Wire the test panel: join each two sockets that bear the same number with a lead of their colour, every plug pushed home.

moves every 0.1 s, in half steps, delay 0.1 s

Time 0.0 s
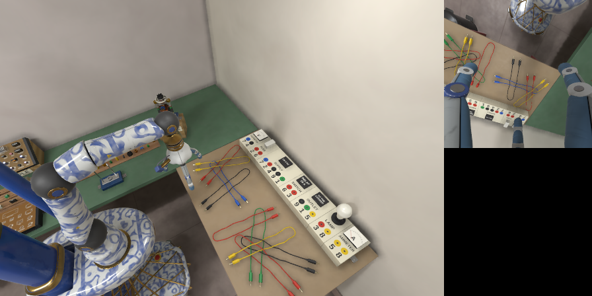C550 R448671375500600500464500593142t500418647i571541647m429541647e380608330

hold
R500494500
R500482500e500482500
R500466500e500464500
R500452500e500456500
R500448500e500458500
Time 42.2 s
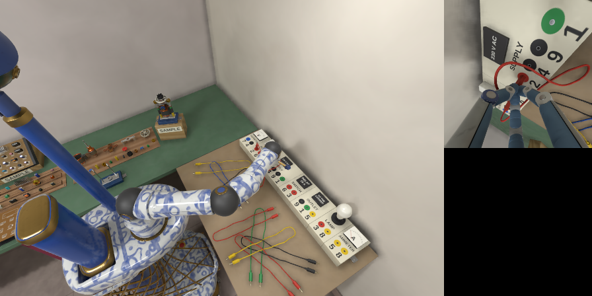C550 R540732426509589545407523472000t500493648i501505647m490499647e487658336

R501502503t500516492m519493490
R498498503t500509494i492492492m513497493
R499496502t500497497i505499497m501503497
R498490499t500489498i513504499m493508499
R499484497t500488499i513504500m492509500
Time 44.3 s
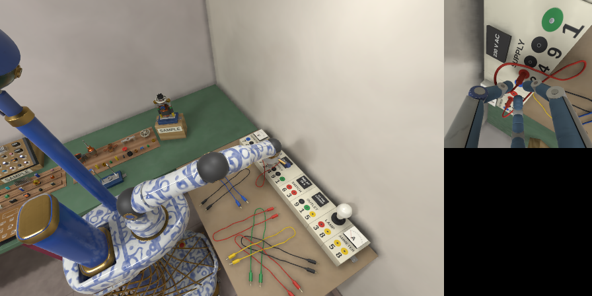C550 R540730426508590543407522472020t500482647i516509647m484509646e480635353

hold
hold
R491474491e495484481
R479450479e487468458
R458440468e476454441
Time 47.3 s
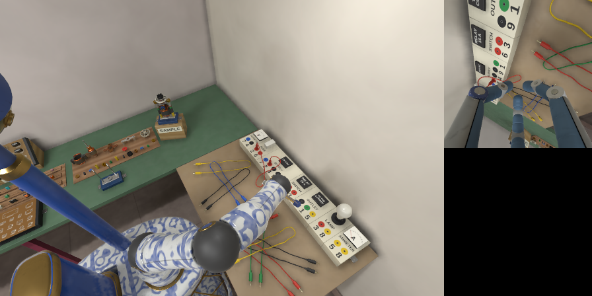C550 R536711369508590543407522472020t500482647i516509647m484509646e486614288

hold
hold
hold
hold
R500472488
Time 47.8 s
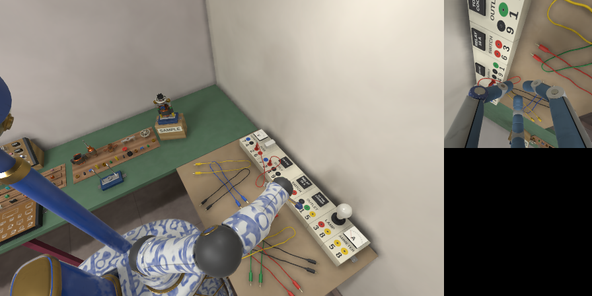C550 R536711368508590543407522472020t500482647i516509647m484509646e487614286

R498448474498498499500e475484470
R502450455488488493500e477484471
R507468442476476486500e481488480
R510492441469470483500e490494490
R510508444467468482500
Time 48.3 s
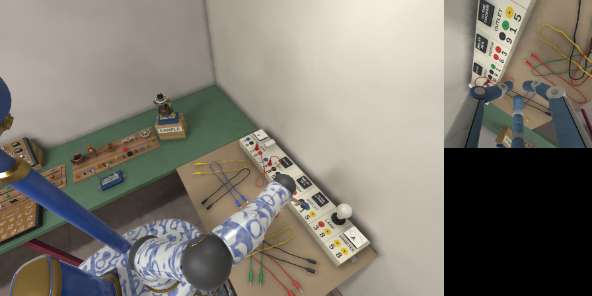C550 R538702355511595530415525454020t500482647i516509647m484509646e482610280

R510518449464466482500
R507524454464466482500
R506526456465468481500
R507526458465468481500
R506528460463466480500
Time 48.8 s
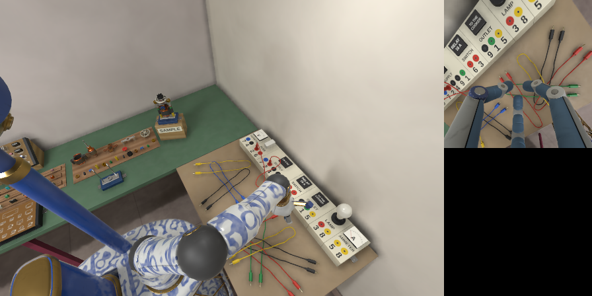C550 R540708341523597503438517423020t500482647i516509647m484509646e480607285

R507530463465466481500
R507532463465468481500
R509534464464468478500
R507536467466468479500
R508540465465466481500
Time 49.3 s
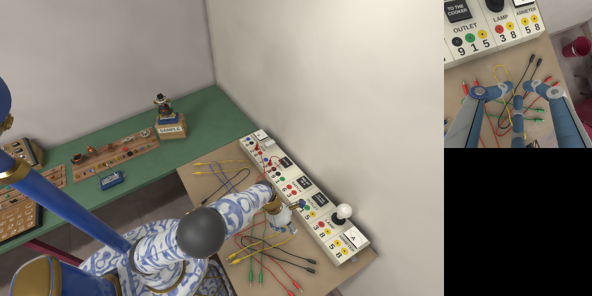C550 R543716331541590484465500406020t500482647i516509647m484509646e480605293

R511544467465468481500
R513548468465468481500
R514554471465468481500
R516558472469470481500
R517560477476476485500
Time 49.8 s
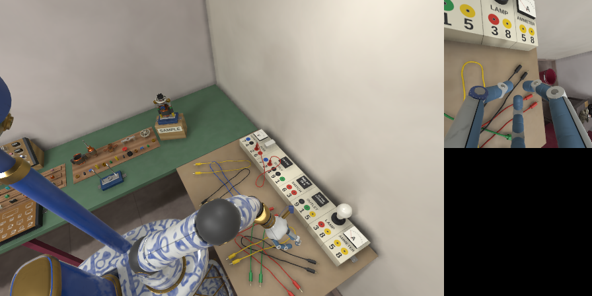C550 R547729322563574474493472404020t500482647i516509647m484509646e487612300

R517558482485486490500
R516546488491494495500e535550499
R512534491498498499500
R507518495
R503508499
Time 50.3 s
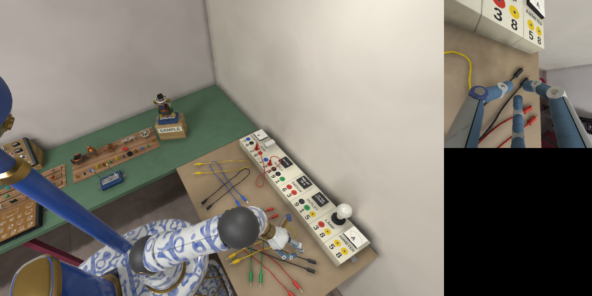C550 R551742318569567474501463407020t500482647i516509647m484509646e498625302

hold
hold
hold
R514512492
R527524485
R530534482498498499500
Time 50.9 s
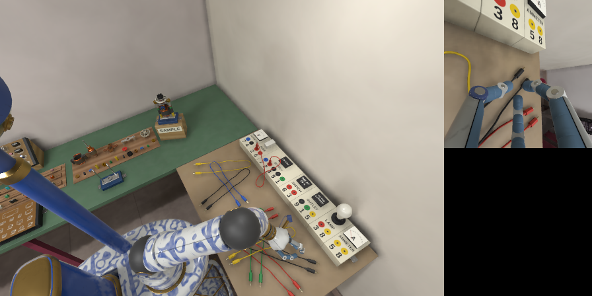C550 R552743318569567474500463407020t500482647i516509647m484509646e499627301

R527538485
R518536492
R510528494e515530494
R506520497
R503514499t500503500i498499500m502499500
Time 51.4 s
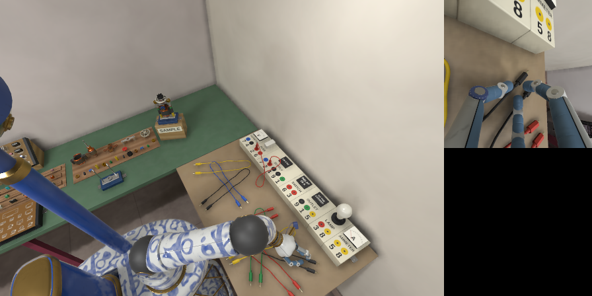C550 R559752314570567474501462407020t500482647i516509647m484509646e504636300

R500508500t500505500i496498500m504498500
Rt500504500i496498500
R501506498t500504501i496497500m504497500
R500506500t500504501i496497500m503497500
Rt500503501i495497500m503497500
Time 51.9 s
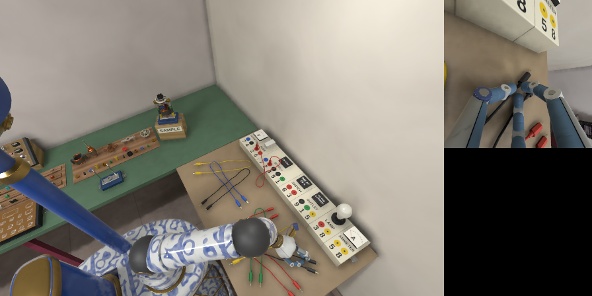C550 R559754314570567474501462407009t500489646i512507647m489508646e505638300

Rt500504501i495498500m503496501
Rt500504500i495497499m503496500
Rt500505500i494497499m504496499
R501504498t500506499i494496499m505495499
Rt500501499i494496499m506495499
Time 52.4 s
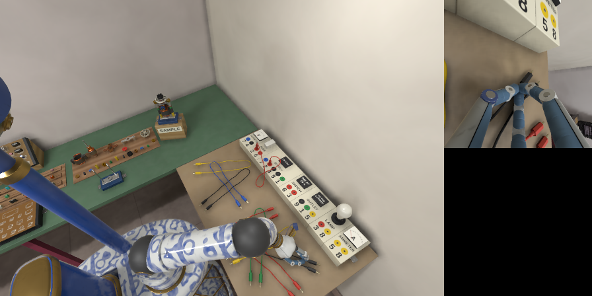C550 R559755314570566474501462407001t500494647i507505648m492507648e505638300

Rt500503498i496496497m503496497
R504498497t500508496i491494494m508493494
R505490498t500511495i487492492m511492493
R508474498t500510496i489493494m510492494
R508460498t500507497i492494495m507494496
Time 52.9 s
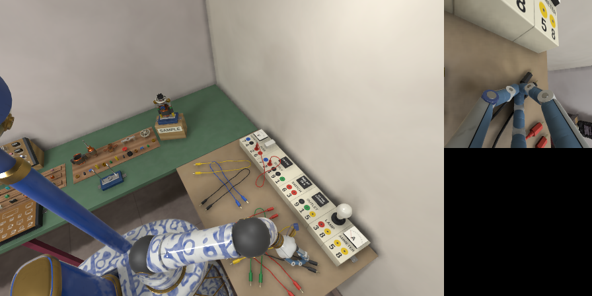C550 R559754314570567474501462407000t500495647i506505648m493507648e504637300

R508458498m506494496e483464490
R508460498i492494496
R506470494
R504484497
Ri492494495
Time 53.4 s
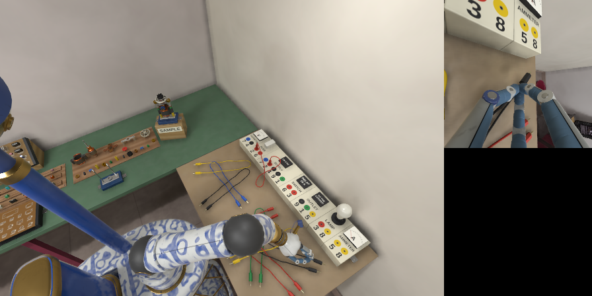C550 R561744313570567474501463407000t500495648i506505649m493507648e500629299

hold
hold
hold
hold
hold
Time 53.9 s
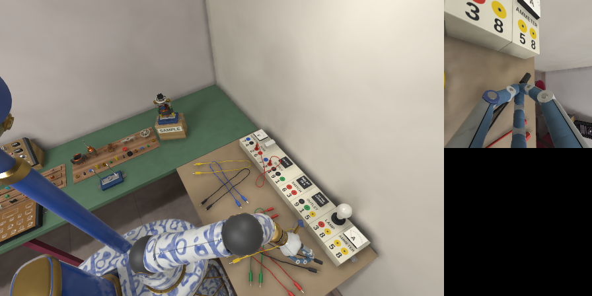C550 R562743313570567474501462407000t500495648i506505649m493507648e500628299

hold
hold
hold
hold
R492476507502498501500
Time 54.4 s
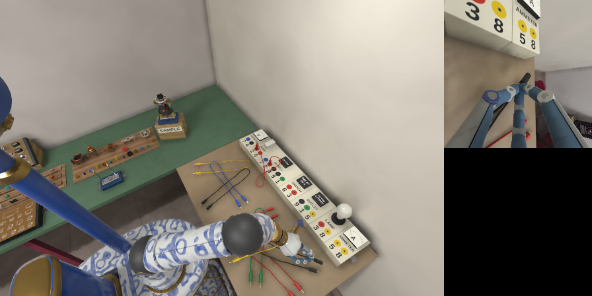C550 R562743313570567474501462407000t500495648i506505649m493507648e500628299

R482450513506494501500m507493496
R472430517512486502500e450430475
R470420520518478505500t500508496i491493494m508493495e431420459
R467412523524472506500i490493494m509492494e414414452
R464410524527468506500t500510495i489492493m510492493e404420451
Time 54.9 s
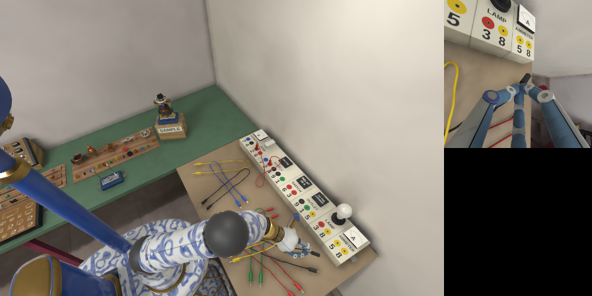C550 R556727318570570490514473405000t500495648i506505649m493507648e484609291

R464410524528466507500i488491492m511491493e401432447
R467414523530464508500t500511494i486491491m512490492e406454430
R468418521530464508500t500512493i485490490m513490491e416480403
R468422517530464508500t500512494e428502387
R471418516530462508500
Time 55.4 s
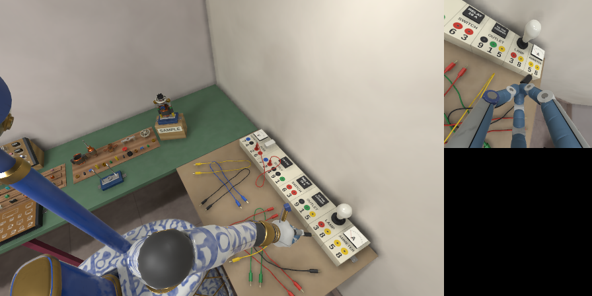C550 R545704326562572531544500410000t500496648i506505648m493506648e460599271

R474418518533460507500e449526403
R473420519535460508500e462534415
R475418520536460506500e474536428
R474422518534462505500e488538439
R477422517535462508500e503542445
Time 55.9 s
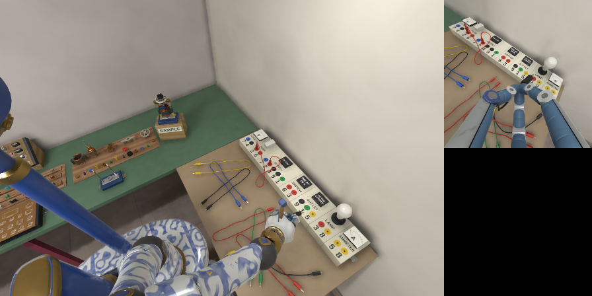C550 R537684332542563566569525432000t500496648i506505648m493507648e451604255

R477424517535462508500
R476422519535460508500
R478422520533460507500
R478424520533462507500
R478422520535462508500
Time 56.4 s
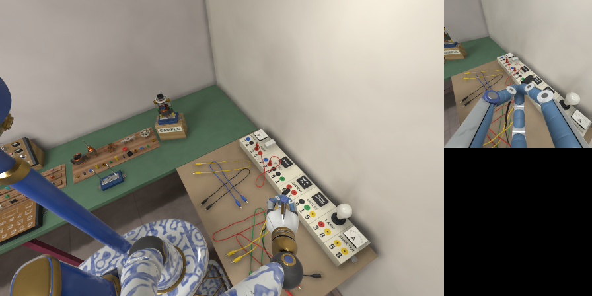C550 R529662338509541591584545471000t500496648i506505648m493507648e455614244

R478420520535462508500
R480420519533462507500
R479416521532464509500
R479414521532464509500
R478412520533464507500
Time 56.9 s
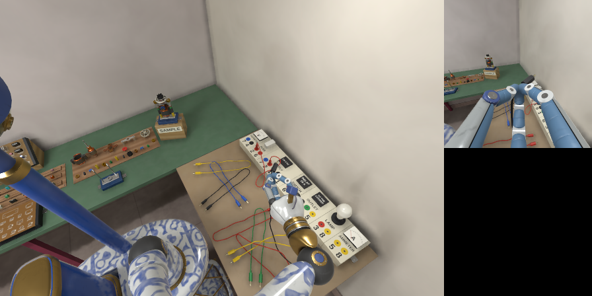C550 R522639343474512596583554516000t500496648i506505648m493507648e468625243

R480410519530466508500e560538524
R481406517530468508500
R481402517528468507500
R483398518526472507500
R485394515518482505500
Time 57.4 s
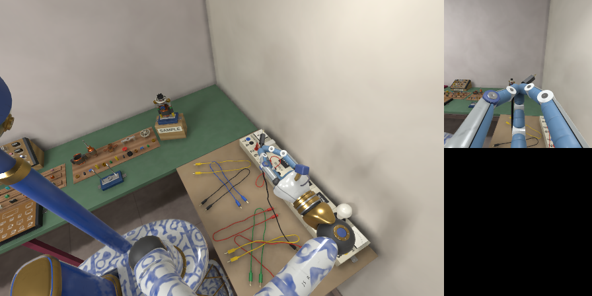C550 R516613347445485582568549554000t500496648i506505648m493507648e483632251

R487392511511490504500
R487402507
R493416505
R495432504
R496444503502500501500
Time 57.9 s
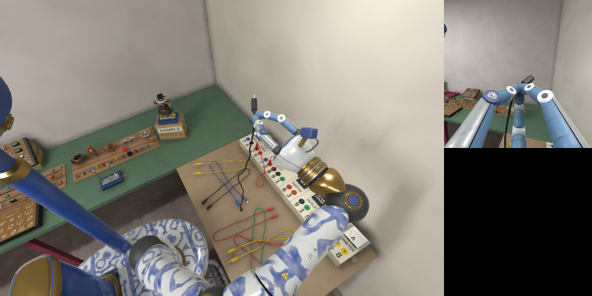C550 R513586350438477575562545564000t500496648i506505648m493507648e486625261

R500460500e504494514
R500474500
R500484500
hold
R500498500
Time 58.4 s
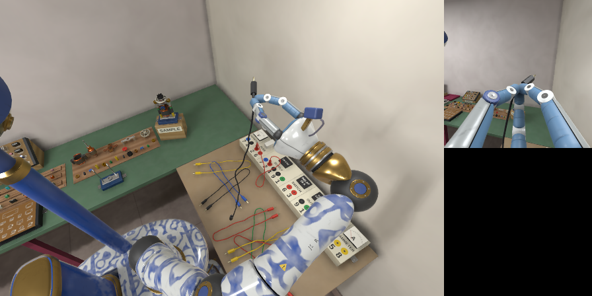C550 R512576351438477575562545565000t500496648i506505648m493507648e487622265

hold
hold
hold
hold
hold
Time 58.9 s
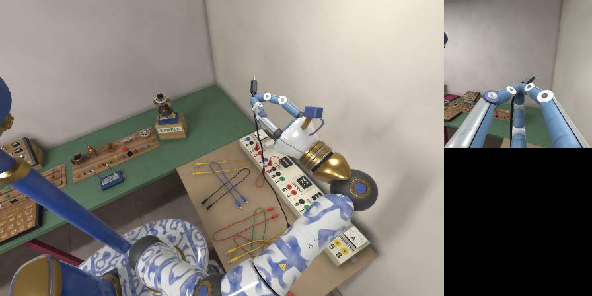C550 R512576351438476575562545565000t500496648i506505648m493507648e487622265

hold
hold
hold
hold
hold
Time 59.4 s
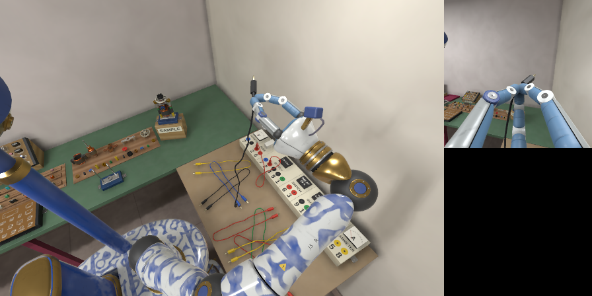C550 R512576351438476575562545565000t500496648i506505648m493507648e487622265

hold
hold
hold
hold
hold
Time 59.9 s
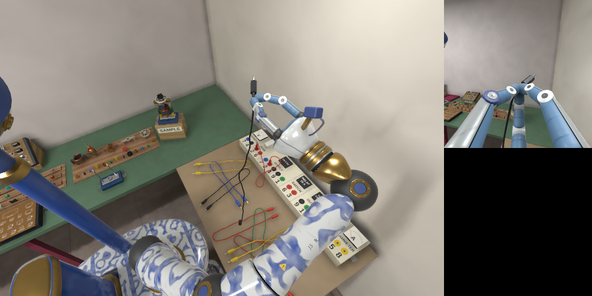C550 R512576351438476575562545565000t500496648i506505648m493507648e487622265

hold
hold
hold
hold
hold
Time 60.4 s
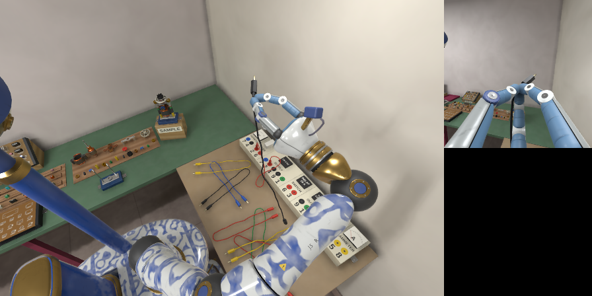C550 R512576351438476575562545565000t500496648i506505648m493507648e487622265

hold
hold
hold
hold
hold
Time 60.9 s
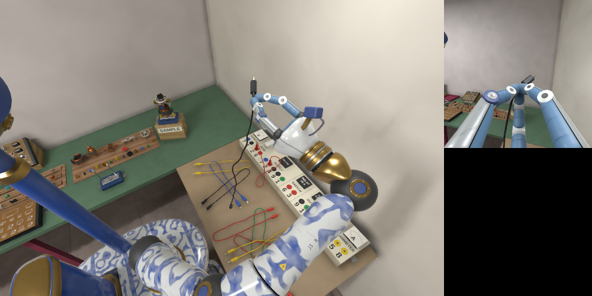C550 R512576351438476575562545565000t500496648i506505648m493507648e487622265

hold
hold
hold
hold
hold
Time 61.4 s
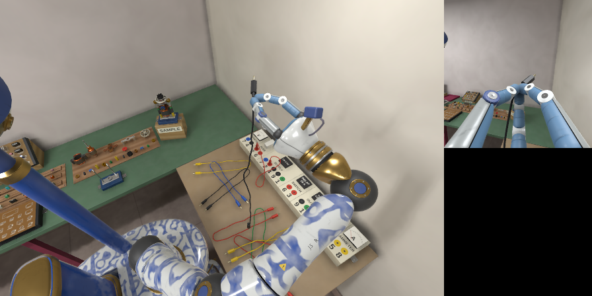C550 R512576351438476575562545565000t500496648i506505648m493507648e487622265

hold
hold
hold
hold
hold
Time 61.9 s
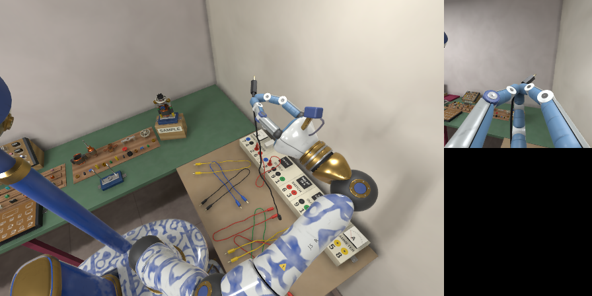C550 R512576351438476575562545565000t500496648i506505648m493507648e487622265

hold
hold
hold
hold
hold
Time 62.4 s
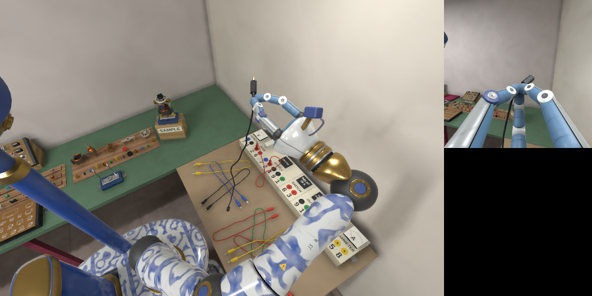C550 R512576351438476575562545565000t500496648i506505648m493507648e487622265

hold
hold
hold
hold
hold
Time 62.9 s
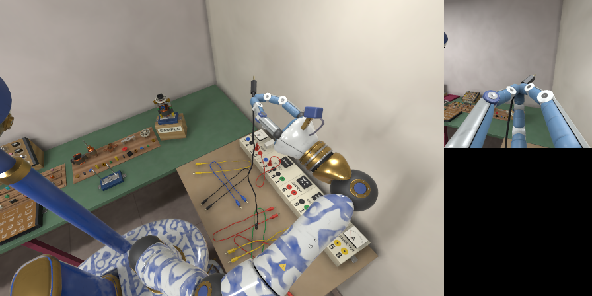C550 R512576351438476575562545565000t500496648i506505648m493507648e487622265

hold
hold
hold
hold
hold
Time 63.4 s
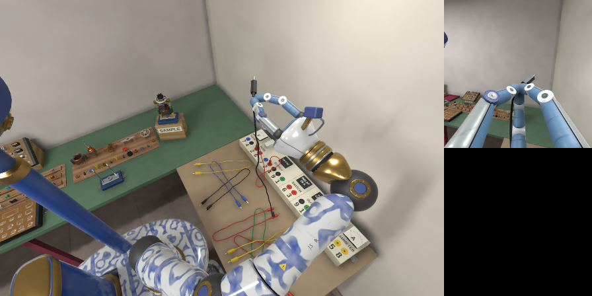C550 R512576351438476575562545565000t500496648i506505648m493507648e487622265

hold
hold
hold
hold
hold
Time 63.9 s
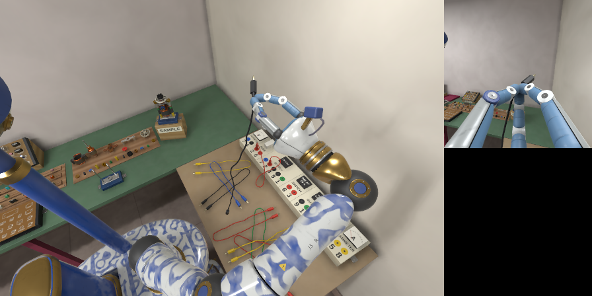C550 R512576351438476575562545565000t500496648i506505648m493507648e487622265

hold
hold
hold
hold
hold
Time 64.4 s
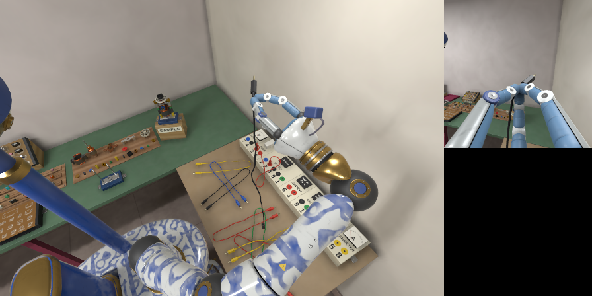C550 R512576351438476575562545565000t500496648i506505648m493507648e487622265

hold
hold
R480510512500494500500
R460522523500488500500
R450528527500486500500
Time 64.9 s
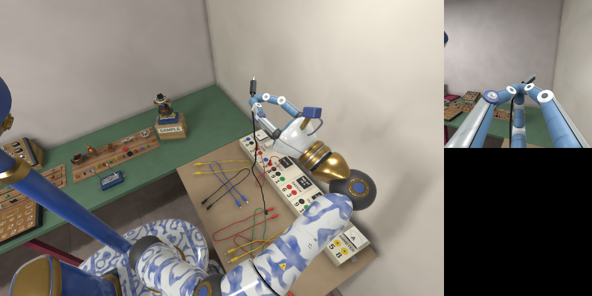C550 R510577351437476574560545566000t500496648i506505648m493507648e486622265

R450530529499482497500
R453528527499480497500t500511494i487491491m512490492
R456526526498480499500i486490490m513490491
R456524526500480500500t500509495i489492493m510492493
R456524526500478500500t500507496i492494495m507493495
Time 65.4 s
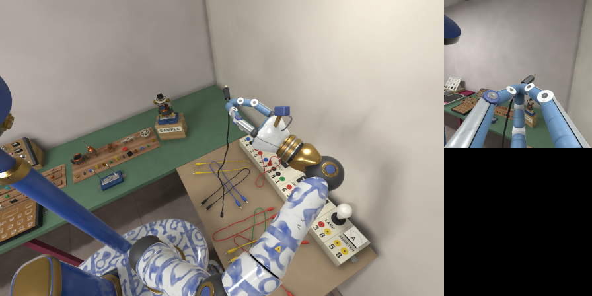C550 R497584359425477562549545575000t500496648i506505648m493507648e488623266

R459524525499478497500
R460524523499480497500t500507497e520512525
R460522523498480499500
R462522523498480499500
R465520522499480497500
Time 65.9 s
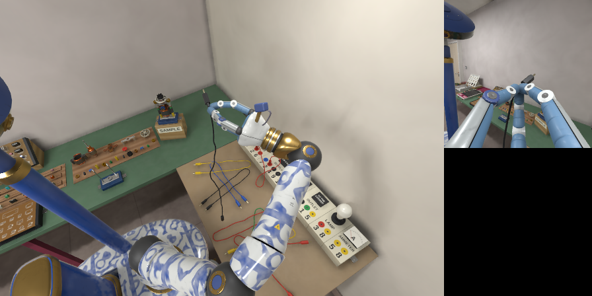C550 R485591365414478546533545583000t500495648i506505648m493507648e493626272

R469518519501482498500
R476514514500484500500
R483508509498488499500
R491504504
R497500501500498500500
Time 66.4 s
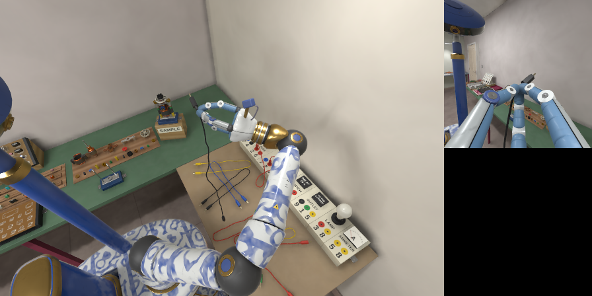C550 R477595369408479532520545587000t500495648i506505648m493507648e497628280

hold
R500500500
R500504500
R500524500496502503500
R502550501492506507500
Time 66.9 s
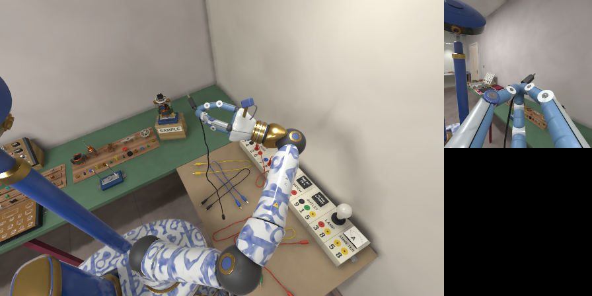C550 R477596369407479531519545587000t500495648i506505648m493507648e497628280

R504570497486512513500
R505582496478518520500
R509586496472522526500t500508496i490493494m509492495
R514586496469524526500t500509495i489492493m510492494
R518584496467524527500t500510495i488491492m511491493
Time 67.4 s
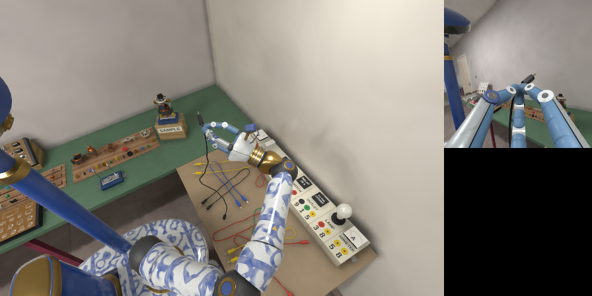C550 R478615369417470547521562576000t500495648i506505648m493507648e495633267

R521580496466524529500t500511494i486491491m512490492
R524574495466524529500t500512494i485490491m513490491e468502450
R526572494466526529500
R531568494466526529500
R532562495466526529500
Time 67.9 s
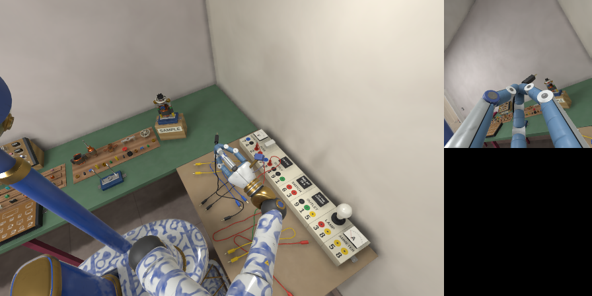C550 R485637369440469574514587548000t500496648i506505648m494507648e487635253

R536558497465526531500
R537554495465526531500
R540552495466526529500
R541550496466526529500
R541548496465526531500
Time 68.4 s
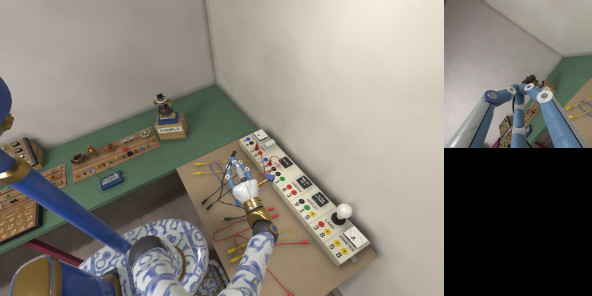C550 R495653368469483593494599516000t500496648i506505649m494507648e477627248

R543548496465526531500
R545546497465526531500
R547544498465526531500
R548544497465526531500
R549542498467526530500
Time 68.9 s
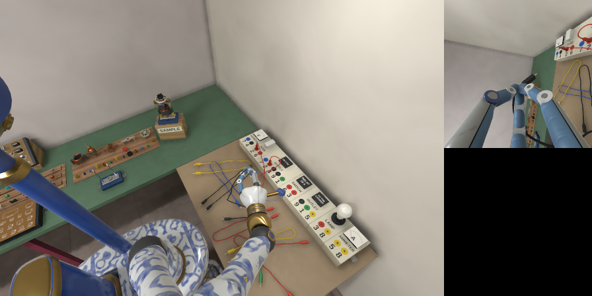C550 R509667367494510599465593488000t500496648i506505649m494507648e470614254

R550542500467526530500
R552544501465526531500
R555544501466528529500
R557544500466528529500
R562544500467526530500
